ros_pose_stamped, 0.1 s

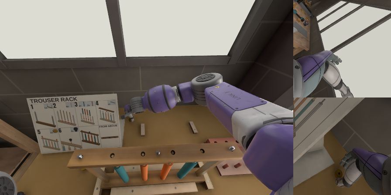R 581 -125 34, 0 0 -100, 99 11 0, 42, tips 15 18 124, 23 76 125, 6 75 125, -10 40 66. L 563 216 589, 75 -65 9, -65 -76 0, 96, tips 15 12 123, 21 -106 124, 4 -106 125, -13 -107 122. Base. Head -27 40. Camera 164 -38 558, 68 -34 -65, -45 -89 0
right_pose: {position: {x: 0.5806, y: -0.1252, z: 0.0338}, orientation: {x: -0.668, y: -0.744, z: 0.000, w: 0.001}}
right_gripper: {position: 0.0425}
right_thumb: {thumb_x: 0.0149, thumb_y: 0.0182, thumb_z: 0.1243}
right_index: {index_x: 0.0233, index_y: 0.0759, index_z: 0.1252}
right_middle: {middle_x: 0.0059, middle_y: 0.0754, middle_z: 0.1253}
right_ring: {ring_x: -0.0099, ring_y: 0.0404, ring_z: 0.0661}
left_pose: {position: {x: 0.5632, y: 0.2155, z: 0.5886}, orientation: {x: 0.632, y: -0.236, z: 0.692, w: 0.257}}
left_gripper: {position: 0.0960}
left_thumb: {thumb_x: 0.0150, thumb_y: 0.0120, thumb_z: 0.1231}
left_index: {index_x: 0.0211, index_y: -0.1057, index_z: 0.1242}
left_middle: {middle_x: 0.0040, middle_y: -0.1062, middle_z: 0.1253}
left_ring: {ring_x: -0.0126, ring_y: -0.1069, ring_z: 0.1215}
base: {forward: 0.0000, left: 0.0000, turn_left: 0.000}
head: {pan: -0.467, tilt: 0.702}

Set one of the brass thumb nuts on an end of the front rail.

right_pose: {position: {x: 0.5806, y: -0.1252, z: 0.0218}, orientation: {x: -0.668, y: -0.744, z: 0.000, w: 0.000}}
right_gripper: {position: 0.0361}
right_thumb: {thumb_x: 0.0149, thumb_y: 0.0212, thumb_z: 0.1243}
right_index: {index_x: 0.0233, index_y: 0.0737, index_z: 0.1252}
right_middle: {middle_x: 0.0059, middle_y: 0.0724, middle_z: 0.1253}
right_ring: {ring_x: -0.0099, ring_y: 0.0394, ring_z: 0.0661}
left_pose: {position: {x: 0.5627, y: 0.2155, z: 0.5891}, orientation: {x: 0.632, y: -0.236, z: 0.692, w: 0.257}}
